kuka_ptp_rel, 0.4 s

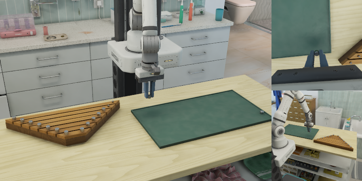R joints 17 31 122 1 27 -17, 479 -128 99, 0 0 -100, -1 -100 0, 14. Torso joints 590. Base. Camera 1626 -635 746, -83 32 -45, 36 93 1

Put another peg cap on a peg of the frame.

PTP_REL {A1 12.21, A2 0.96, A3 -2.01, A4 0.06, A5 1.01, A6 -12.26}
GRIP(0.0)
